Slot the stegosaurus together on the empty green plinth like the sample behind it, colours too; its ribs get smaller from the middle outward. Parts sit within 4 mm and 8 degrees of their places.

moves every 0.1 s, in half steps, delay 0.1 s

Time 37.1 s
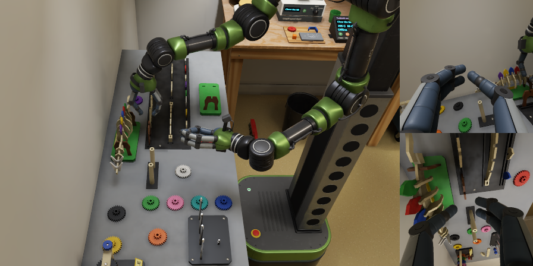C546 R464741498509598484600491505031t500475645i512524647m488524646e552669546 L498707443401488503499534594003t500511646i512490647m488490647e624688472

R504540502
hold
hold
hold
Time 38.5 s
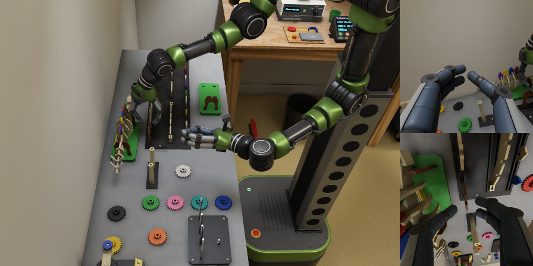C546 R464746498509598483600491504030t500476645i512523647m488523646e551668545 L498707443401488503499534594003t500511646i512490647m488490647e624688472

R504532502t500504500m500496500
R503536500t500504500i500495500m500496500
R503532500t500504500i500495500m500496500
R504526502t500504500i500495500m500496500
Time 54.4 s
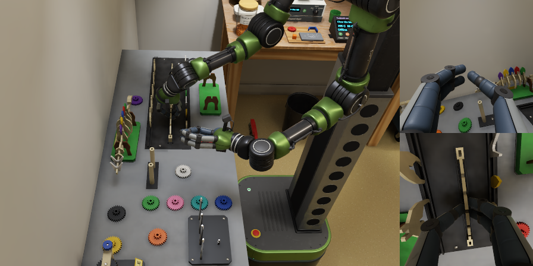C546 R483760521508598518600492501000t500492645i512509646m488509648e569680552 L498707443401488503499534594003t500511646i512490647m488490647e624688472

R501478502
R503476500t500527483i500478488m500474486
hold
hold
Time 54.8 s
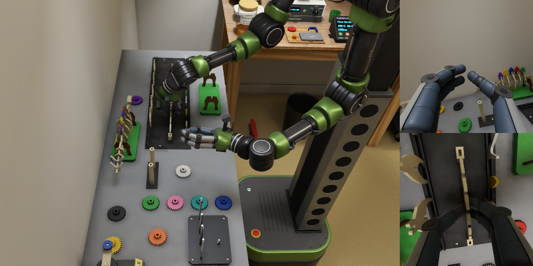C546 R483757521508598518600492501000t500493645i512509646m488509647e570680552 L498707443401488503499534594003t500511646i512490647m488490647e624688472

hold
hold
R506476505
R512452513
R533438533499498498500
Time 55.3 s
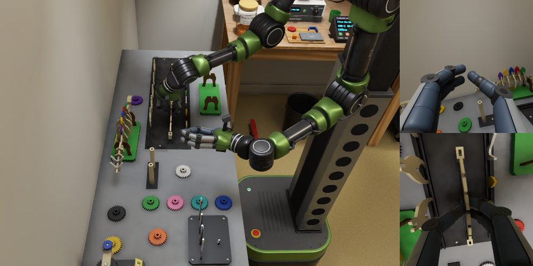C546 R484752522508598518600492501000t500493645i512509646m488509647e572681553 L498707443401488503499534594003t500511646i512490647m488490647e624688472

R556436554500498497500
R576440571
R583442578500498497500
R586446583
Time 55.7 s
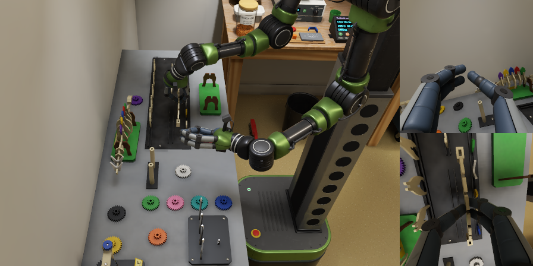C546 R496742533508598518600491502000t500493645i512509646m488509647e584687561 L498707443401488503499534594003t500511646i512490647m488490647e624688472

R588450585499498496500
R588452585499498496500
R588452585499498496500t500526484
R586462583499498496500
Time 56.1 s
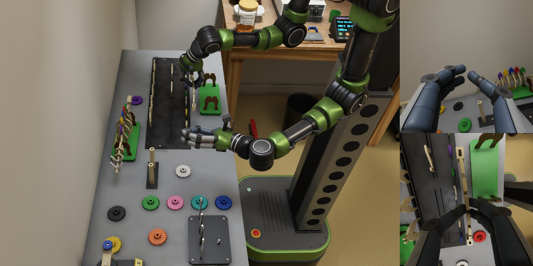C546 R510734547510598517599489504000t500493645i512509646m488509647e599689570 L498707443401488503499534594003t500511646i512490647m488490647e624688472

R584474580
R574498570
R559518556500500497500
R537536535
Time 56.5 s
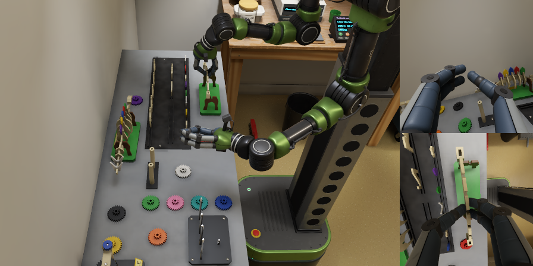C546 R521734558511598517599488504000t500493645i512509646m488509647e613689575 L498707443401488503499534594003t500511646i512490647m488490647e624688472

R518542519
R507532507
hold
hold
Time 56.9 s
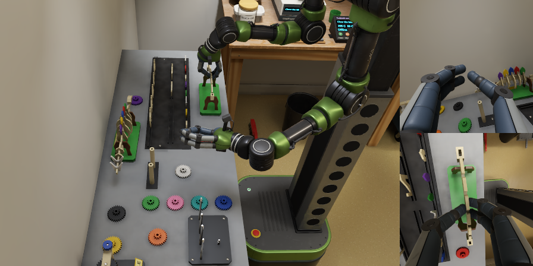C546 R523739560512598517599487504000t500493645i512509646m488509647e616689575 L498707443401488503499534594003t500511646i512490647m488490647e624688472

hold
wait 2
R502502499
R503506498
R503508498
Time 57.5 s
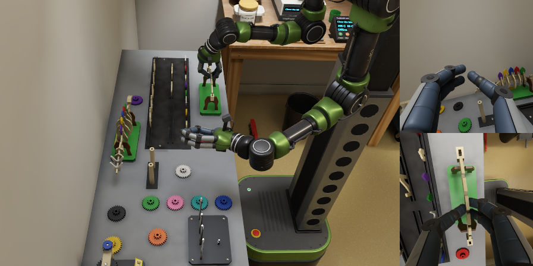C546 R523740560512598517599487504000t500493645i512509646m488509647e616689575 L498707443401488503499534594003t500511646i512490647m488490647e624688472

R503508498t500525485i500477487m500473485
R503506500
R503506500
R503506500
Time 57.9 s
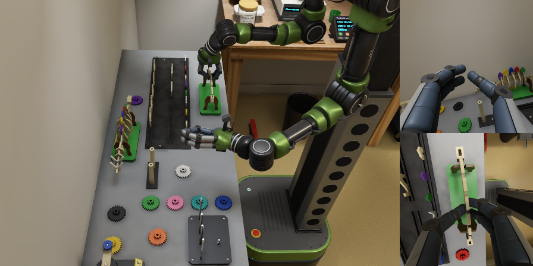C546 R523741560512598517599487504000t500493645i512509646m488508647e616689575 L498707443401488503499534594003t500511646i512490647m488490647e624688472

R503508500
R503508500
R503508500
R503508500
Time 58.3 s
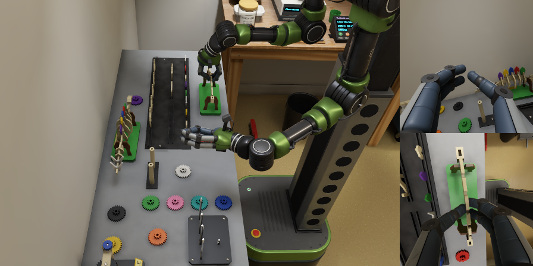C546 R523743560512598517599487504000t500493645i512509646m488508647e617689575 L498707443401488503499534594003t500511646i512490647m488490647e624688472

R503508500
R503508500
R502508499
R502510499
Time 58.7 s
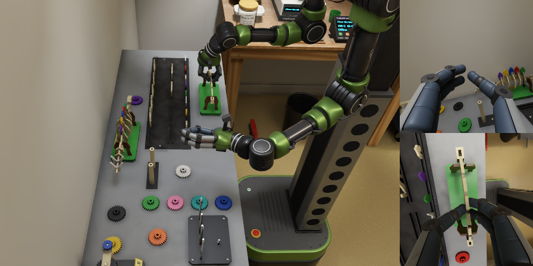C546 R523744560512598517599487504000t500493645i512509646m488508647e617689575 L498707444401488503499534594003t500511646i512490647m488490647e624688472

R502510499
hold
hold
R501504502
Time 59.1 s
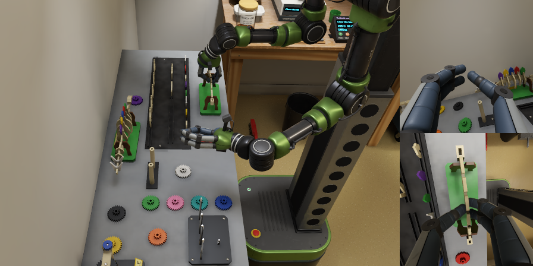C546 R523745559512598517599487504000t500493645i512509646m488508647e617689575 L498707443401488503499534594003t500511646i512490647m488490647e624688472

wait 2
R501506502
R502510503498500501500
R502512503496500501500
R503516505
R503518505496500501500
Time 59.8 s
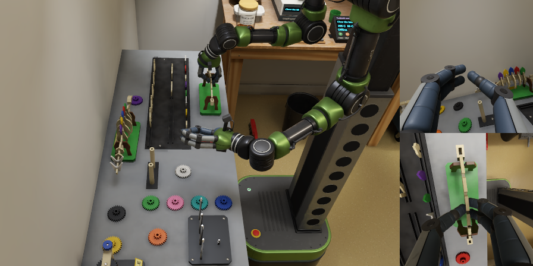C546 R523745559511598515599488504000t500493645i512509645m488508647e617689575 L499707443401488503498534594003t500511646i512490647m488490647e624688472

R503520505
Rt500527483i500479490m500475487
R502520503497500500500
hold
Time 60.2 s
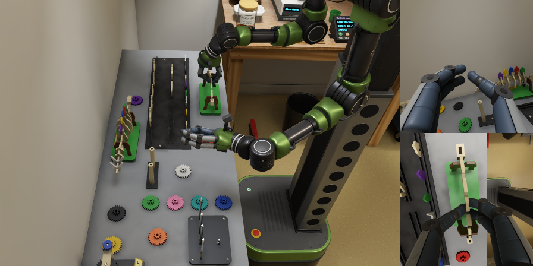C546 R523745559510598514599489504000t500494644i512509645m488509647e617689575 L499707443401488503498534594003t500511646i512490647m488490647e624688472

hold
hold
R503510505497500500500
R502502506493500500500
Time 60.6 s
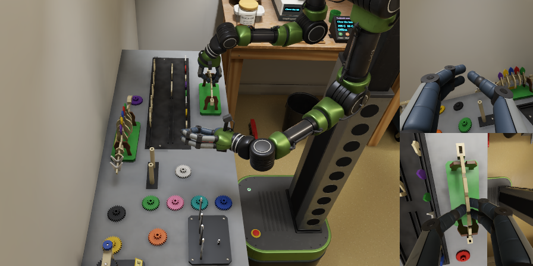C546 R523745559510599514599489504000t500494644i512509645m488509647e618689575 L499707443401488503498534594003t500511646i512490647m488490647e624688472

R500502507490500500500
hold
R501506504500500500500
R503506500506500501500
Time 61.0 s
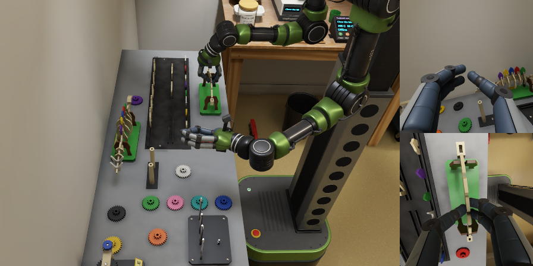C546 R523745560511599510599489505000t500494644i512510646m488509648e618689575 L498707443401488503499534594003t500511646i512490647m488490647e624688472

R503506500503500500500
R501508502497500500500
R501514502
R501522502500500500500
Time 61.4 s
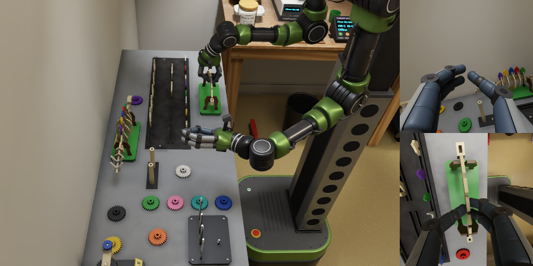C546 R523745560511599510599489505000t500494644i512510646m488509648e618689575 L499707443401488503499534594003t500511646i512490647m488490647e624688472

hold
R504520502
hold
hold
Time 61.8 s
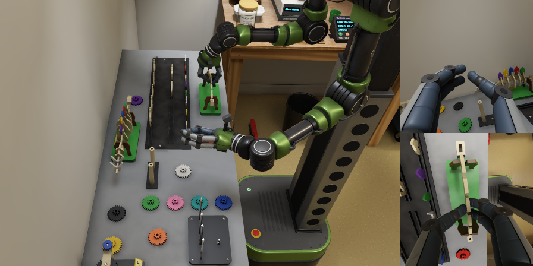C546 R523745560510599511599489504000t500494644i512510646m488509647e618689575 L499707443401488503498534594003t500511646i512490647m488490647e624688472

hold
R501510504493500497500
R501502504489500495500
R500500507487500495500
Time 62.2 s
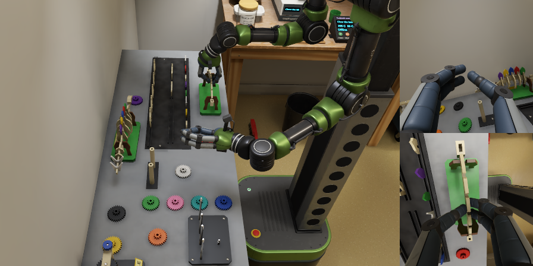C546 R523745560511599509599488505000t500494644i512510646m488509648e618689575 L499707443401488503498534594003t500511646i512490647m488490647e624688472

R499502506489500498500
R500506503497500500500
R503506500506500501500
R501506502503500500500
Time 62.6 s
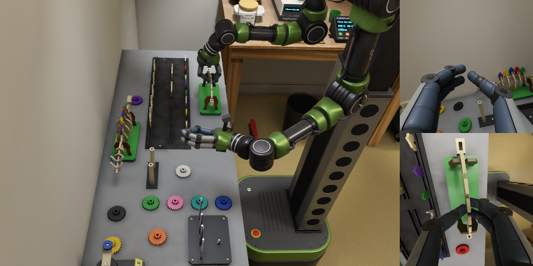C546 R523745560512599506599487505000t500494644i512510646m488509648e618689575 L498707443401488503499534594003t500511646i512490647m488490647e624688472

R501508504497500500500
R501514504
R502520503498500501500
hold
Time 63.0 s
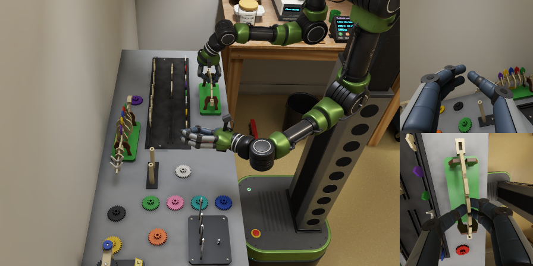C546 R523745560512599505599488505000t500495644i512510646m488510648e618689575 L499707443401488503498534594003t500511646i512490647m488490647e624688472

hold
hold
hold
R502510503495502496500
R501502502489502495500
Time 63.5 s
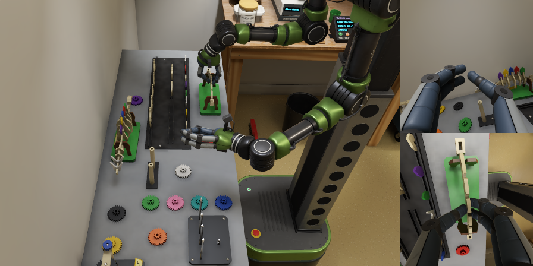C546 R523746560512599505599488505000t500495643i512510646m488510648e618689575 L499707443401488503498534594003t500511646i512490647m488490647e624688472

R501500502489502495500
hold
R502504499502500499500
R500504497507500500500
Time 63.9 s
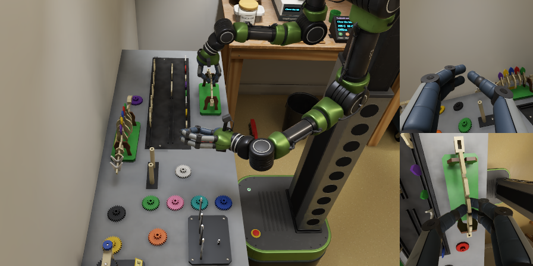C546 R523745560514599501599486504000t500495643i512510646m488510648e617689574 L498707443401488503499534594003t500511646i512490647m488490647e624688472

R502504499506500501500
R501506502498500501500
R501512502
R501516502497500500500
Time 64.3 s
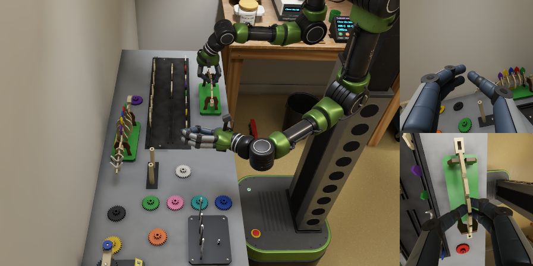C546 R523745559514599503599486504000t500495643i512510646m488510648e617689574 L499707443401488503499534594003t500511646i512490647m488490647e624688472

R503518500
hold
hold
hold
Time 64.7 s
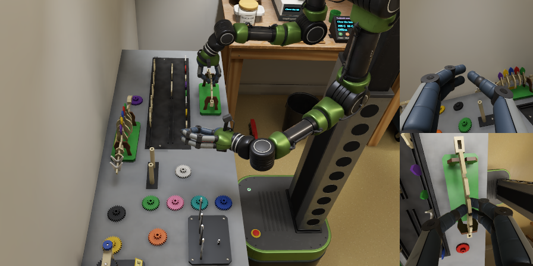C546 R523746559514599503599486504000t500495643i512510646m488510648e617689574 L499707443401488503498534594003t500511646i512490647m488490647e624688472

R501506502497502495500
R500500500491502491500
R500500500490502493500
R500502500492502496500
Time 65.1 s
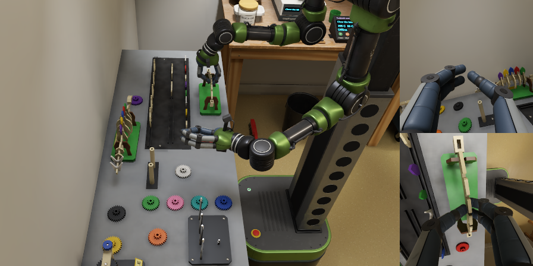C546 R523746559517599500598483504000t500495643i512510646m488510648e616689574 L498707443401488503499534594003t500511646i512490647m488490647e624688472

R502502499499502498500
R502504499506500501500
R502504499503500500500
R501506502497500500500
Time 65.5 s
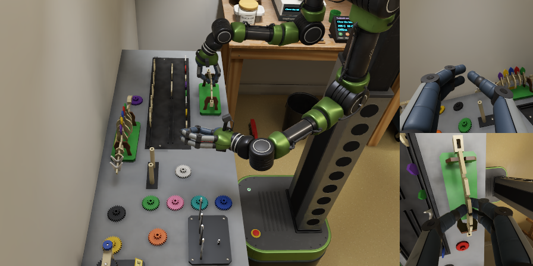C546 R523746559517599501598483503000t500495643i512510646m488510648e615689574 L498707443401488503499534594003t500511646i512490647m488490647e624688472

R502510503
R502516503497500500500
hold
R503516500
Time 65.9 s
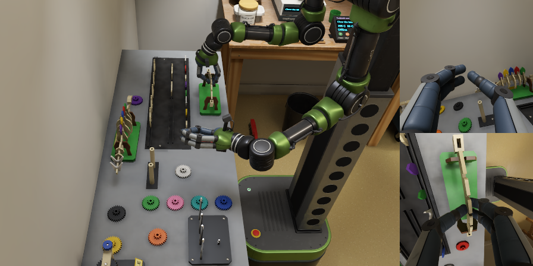C546 R523746559517598499598483503000t500495643i512510646m488510648e615689574 L499707443401488503498534594003t500511646i512490647m488490647e624688472

hold
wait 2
R501506502497502495500
R500500500491504491500
R499500498491504491500
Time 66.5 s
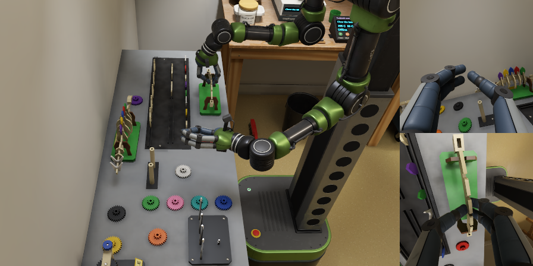C546 R523746559519598498598481503000t500496643i512510646m488510648e614689573 L499707443401488503498534594003t500511646i512490647m488490647e624688472

R500500497
R502502496502500499500
R502502496507500500500
R503502498503500500500
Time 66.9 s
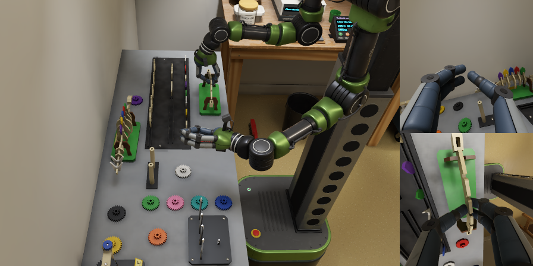C546 R522746559521598497598479502000t500496643i512510646m488510649e613689573 L498707444401488503499534594003t500511646i512490647m488490647e624688472

R503504500497500500500
R503510500
R503514500
R504514499500500500500
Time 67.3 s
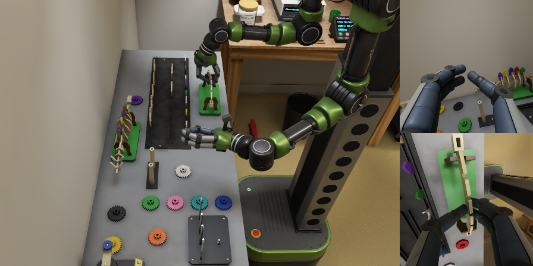C546 R522746558522598497598479502000t500496643i512511646m488511648e613689573 L498707443401488503499534594003t500511646i512490647m488490647e624688472

hold
hold
hold
R504508495503504500500
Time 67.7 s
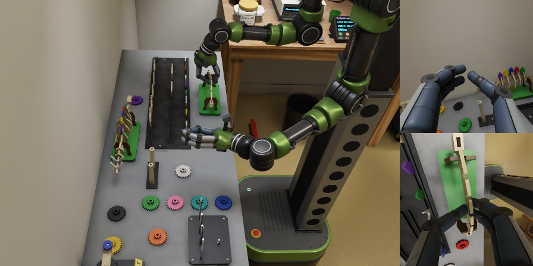C546 R522746558521598497598479502000t500496643i512511646m488511648e613689573 L499707443401488503498534594003t500511646i512490647m488490647e624688472

R503504490506506501500t500524486i500476489m500472485
R506500491508504504500
R507496495509498509500
R509496496505498511500
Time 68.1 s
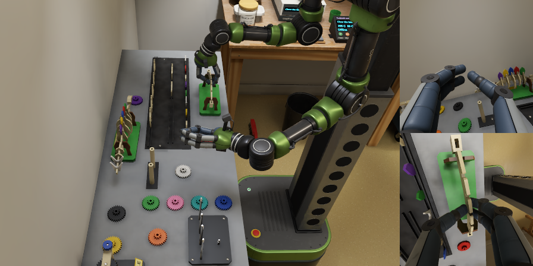C546 R523746558519598502598481500000t500495643i512510647m488510648e614689574 L498707444401488503499534594003t500511646i512490647m488490647e624688472

R510498497504502512500
R509500499
R507500500500504507500
R506502501501502504500
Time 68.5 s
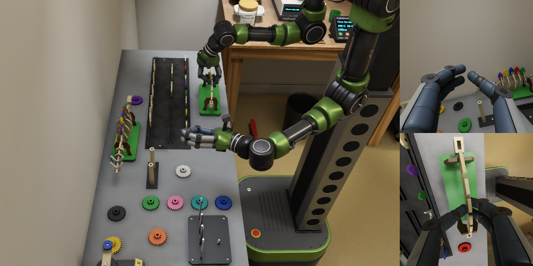C546 R523746558514599503599486499000t500495643i512510647m488510648e617689575 L498707443401488503498534594003t500511646i512490647m488490647e624688472

R504504502501500504500
hold
hold
hold
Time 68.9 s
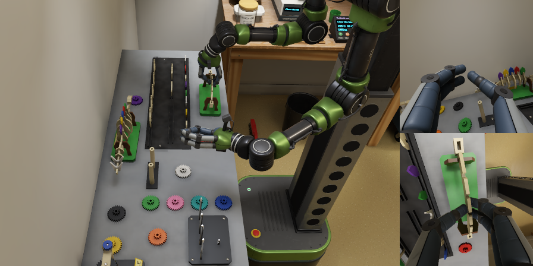C546 R524746558513599503599487499000t500495643i512510647m488510648e618689575 L498707443401488503499534594003t500511646i512490647m488490647e624688472

hold
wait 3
R502502499
hold
hold
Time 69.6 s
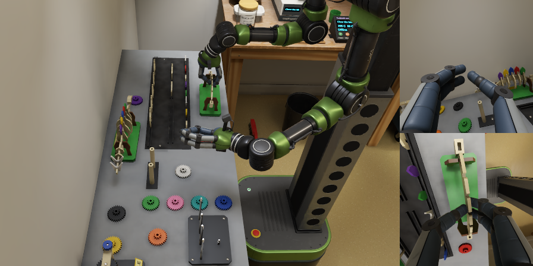C546 R524747558513599503599487499000t500495643i512510647m488510648e618689575 L498707443401488503499534594003t500511646i512490647m488490647e624688472

Ri500476487m500474486
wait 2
R501502502499500498500
R502504503498500497500
R502504503497500495500
R502506503
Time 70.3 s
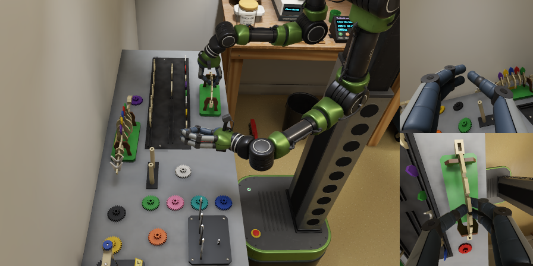C546 R524747558514599502599486499000t500495643i512510647m488510648e618689575 L498707443401488503499534594003t500511646i512490647m488490647e624688472

R502504503498500497500
hold
hold
hold
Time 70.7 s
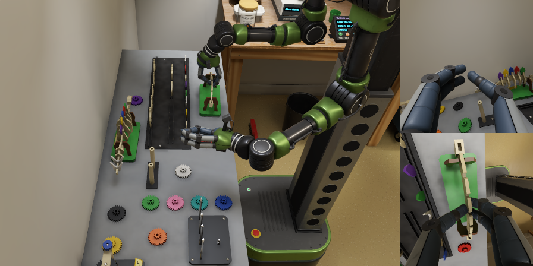C546 R524747558516599501599484499000t500495643i512510647m488510648e617689574 L498707443401488503499534594003t500511646i512490647m488490647e624688472

R501502502500500497500
R500502500501500494500
R498502501500500493500
hold
